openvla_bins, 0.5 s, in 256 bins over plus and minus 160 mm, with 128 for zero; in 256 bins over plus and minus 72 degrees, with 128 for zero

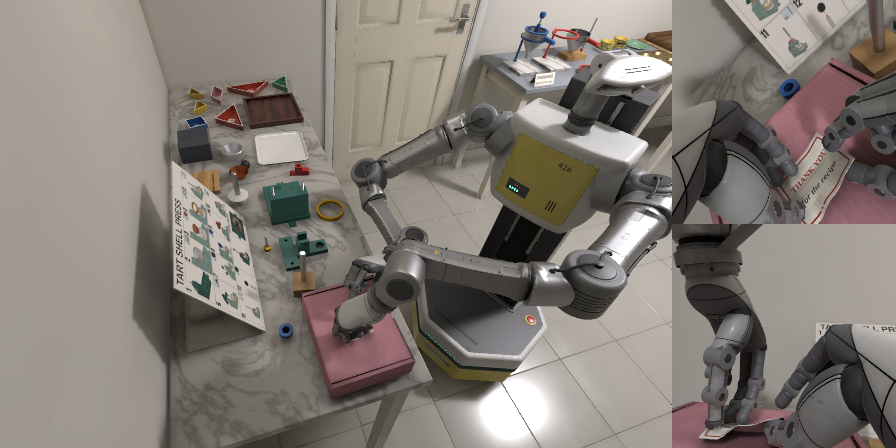R 52 192 903, -42 89 -14, -71 -42 -57, 5, tips 16 35 134, 17 66 135, 7 47 80, -11 43 71. L 50 247 866, 16 66 74, 98 -21 -2, 22, tips 15 -31 135, 25 -70 135, 7 -69 135, -11 -43 71. Base. Camera 1680, 3 -69 -73

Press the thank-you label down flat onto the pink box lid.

129 126 129 128 128 128 10 128 128 128 128 128 128 128 128 128 128 128 128 128 128 128 128 128 128 60 128 128 128 128 128 128 128 128 128 128 128 128 128 128 128
